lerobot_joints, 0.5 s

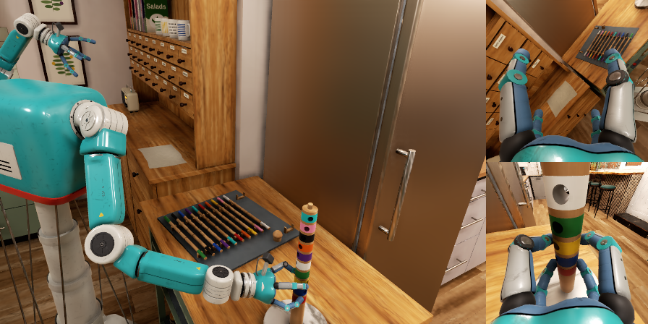R joints -31 19 63 74 -63 20 -129, 35 -846 984, 56 -80 -20, -66 -29 -70, 48, tips 0 -32 123, 30 0 123, 0 30 123, -31 0 123. L joints 70 67 -12 128 -77 76 -56, 359 147 1455, 43 -72 -55, -80 -59 14, 126, tips 0 73 123, 73 0 123, 0 -73 123, -73 0 123. Torso joints 622. Base. Camera -629 -966 1628, 84 36 -41, 40 -91 2
{"right_j1.pos": -30.9, "right_j2.pos": 19.3, "right_j3.pos": 63.3, "right_j4.pos": 74.2, "right_j5.pos": -63.1, "right_j6.pos": 20.1, "right_j7.pos": -128.8, "right_grip.pos": 38, "right_thumb_x.pos": 0.0, "right_thumb_y.pos": -31.8, "right_thumb_z.pos": 122.6, "right_index_x.pos": 30.2, "right_index_y.pos": 0.0, "right_index_z.pos": 123.3, "right_middle_x.pos": 0.0, "right_middle_y.pos": 29.5, "right_middle_z.pos": 122.8, "right_ring_x.pos": -30.5, "right_ring_y.pos": 0.0, "right_ring_z.pos": 123.2, "left_j1.pos": 70.3, "left_j2.pos": 67.2, "left_j3.pos": -12.1, "left_j4.pos": 128.0, "left_j5.pos": -77.1, "left_j6.pos": 76.2, "left_j7.pos": -55.7, "left_grip.pos": 100, "left_thumb_x.pos": 0.0, "left_thumb_y.pos": 72.7, "left_thumb_z.pos": 123.1, "left_index_x.pos": 72.8, "left_index_y.pos": 0.0, "left_index_z.pos": 123.1, "left_middle_x.pos": 0.0, "left_middle_y.pos": -72.8, "left_middle_z.pos": 123.1, "left_ring_x.pos": -72.8, "left_ring_y.pos": 0.0, "left_ring_z.pos": 123.1, "t1.pos": 622.4, "forward.pos": 0.0, "left.pos": 0.0, "turn_left.pos": 0.0}

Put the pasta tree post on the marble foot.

{"right_j1.pos": -30.8, "right_j2.pos": 19.2, "right_j3.pos": 63.1, "right_j4.pos": 73.9, "right_j5.pos": -63.1, "right_j6.pos": 20.2, "right_j7.pos": -128.7, "right_grip.pos": 58, "right_thumb_x.pos": 0.0, "right_thumb_y.pos": -44.0, "right_thumb_z.pos": 122.7, "right_index_x.pos": 43.4, "right_index_y.pos": 0.0, "right_index_z.pos": 123.3, "right_middle_x.pos": 0.0, "right_middle_y.pos": 43.3, "right_middle_z.pos": 122.8, "right_ring_x.pos": -42.8, "right_ring_y.pos": 0.0, "right_ring_z.pos": 123.2, "left_j1.pos": 70.3, "left_j2.pos": 67.1, "left_j3.pos": -12.1, "left_j4.pos": 128.0, "left_j5.pos": -77.1, "left_j6.pos": 76.2, "left_j7.pos": -55.7, "left_grip.pos": 100, "left_thumb_x.pos": 0.0, "left_thumb_y.pos": 72.7, "left_thumb_z.pos": 123.1, "left_index_x.pos": 72.8, "left_index_y.pos": 0.0, "left_index_z.pos": 123.1, "left_middle_x.pos": 0.0, "left_middle_y.pos": -72.8, "left_middle_z.pos": 123.1, "left_ring_x.pos": -72.8, "left_ring_y.pos": 0.0, "left_ring_z.pos": 123.1, "t1.pos": 622.4, "forward.pos": 0.3, "left.pos": 0.0, "turn_left.pos": 0.0}
